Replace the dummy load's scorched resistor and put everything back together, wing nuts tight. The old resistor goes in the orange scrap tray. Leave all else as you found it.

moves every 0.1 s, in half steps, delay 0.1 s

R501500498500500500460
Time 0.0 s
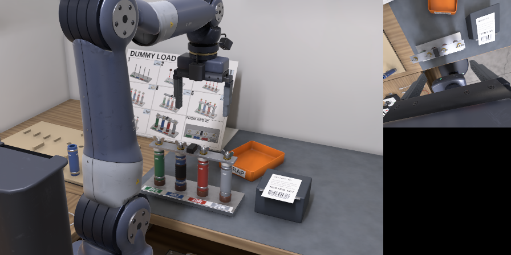C524 R507601493500600500591500459110e465532420

R511512498500500500460
R528530499500500500460
R547548497500500500460
R562564496500500500460
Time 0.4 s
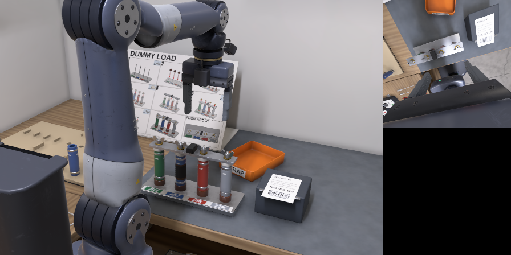C524 R511605492500600500591500459082e466532421

R560562497501500498460
R547550497501500498460
R528528496501498498460
R511510498500498500468
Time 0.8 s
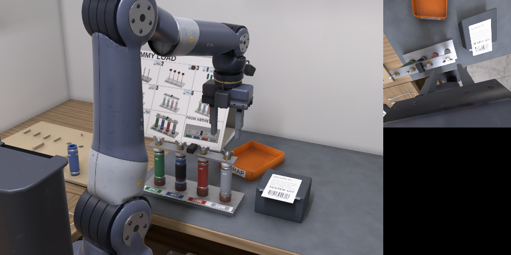C524 R523617492500600500591500459046e472533428

R501500498500500500500
hold
hold
hold
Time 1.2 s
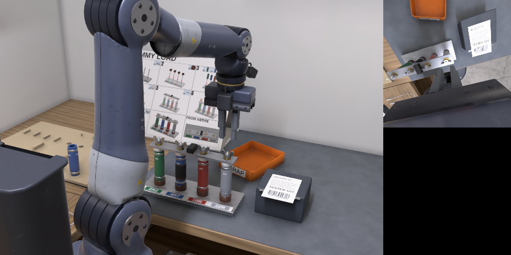C524 R523618491500600500591500459018e472533429

R500498503500514500500
R502496504500532500500
R504500505500550500500
R502504504500562500500
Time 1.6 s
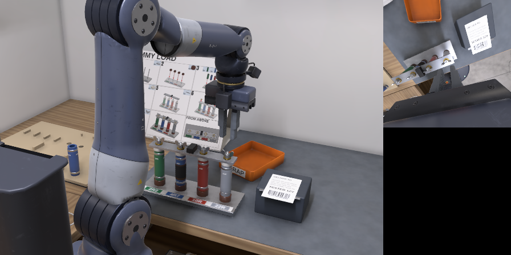C524 R524617492500600500584500445018e473533429

R500508503500568500500
R502510501500570500500
R502510501500572500500
R500510500500570500500
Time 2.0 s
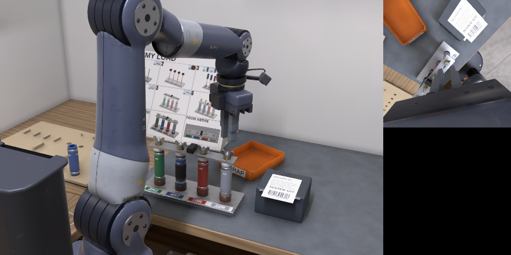C524 R524619493500600500546500411018e473533430

R500510500502572501500
R500510500502570501500
R501512498500570500500
R501510498500568500500
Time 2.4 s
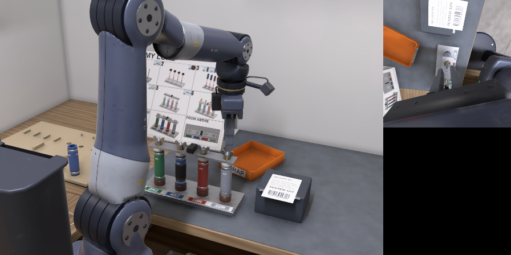C524 R524622493500600500494500400018e474533431

R500510500500554500500
R500508500500536500500
R500506500500518500500
hold
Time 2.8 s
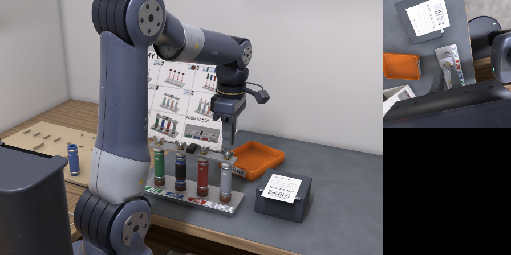C524 R524624493500600500459500409018e475533432

hold
hold
R500514497
R500528497
R501532498
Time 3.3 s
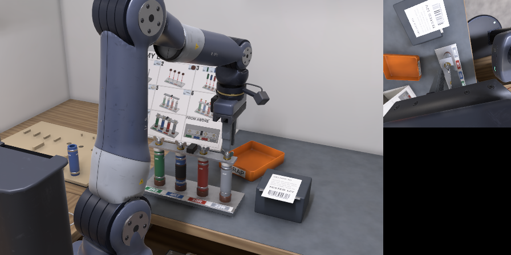C524 R524625493500600500459500409018e475533432

R500526500
R500516500
hold
hold
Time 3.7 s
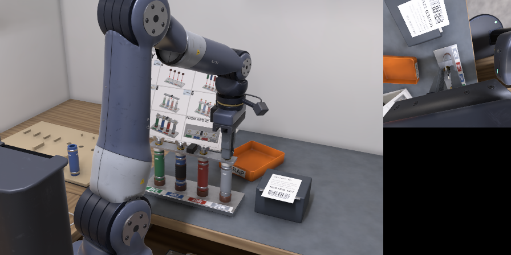C524 R524631493500600500459500409018e476534434

R500498497500502500482
hold
hold
hold
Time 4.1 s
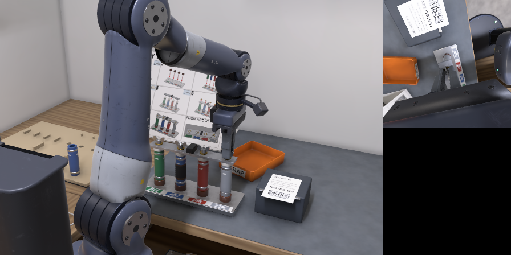C524 R524631493500600500458500409013e476534434

R500498500500492500500
R500498500500454500500
R500498500500414500500
R500498500500394500500
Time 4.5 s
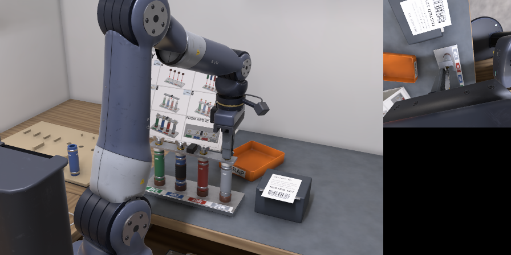C524 R524631493500600500471500404013e476534434

R501498498500392500500
R501498498500390500500
R501498498500392500500
R501498498500392500500
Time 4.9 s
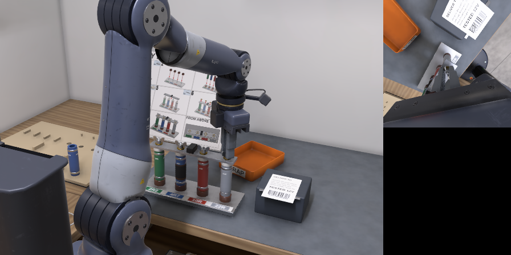C524 R524631493500600500549500413013e476534434

R501498498500392500500
R501498498500390500500
R501498498500390500500
R501498498500392500500
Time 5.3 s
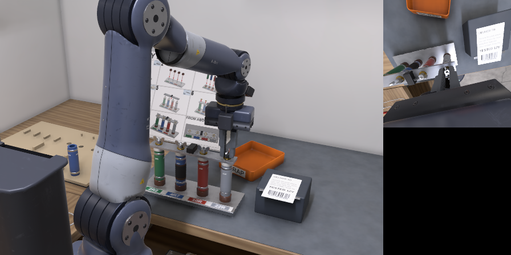C524 R524631493500600500597500476013e476534434

R502498497500400500500
R502498497500436500500
R502498497500476500510
R502498497500496500505
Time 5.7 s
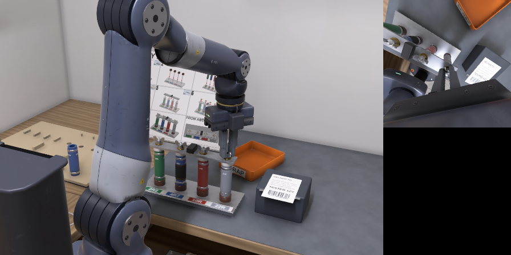C524 R524631493500600500591500542013e476534434

hold
R500500500
R500496500
R500478500
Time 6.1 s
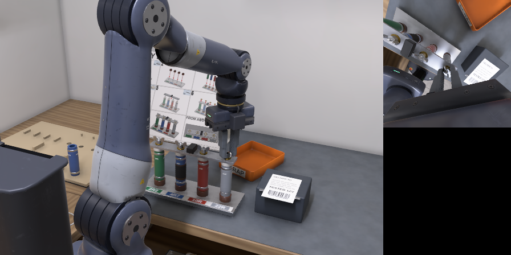C524 R524631493500600500590500543018e476534434

R503460500
R518468506
R534486515
R528498513
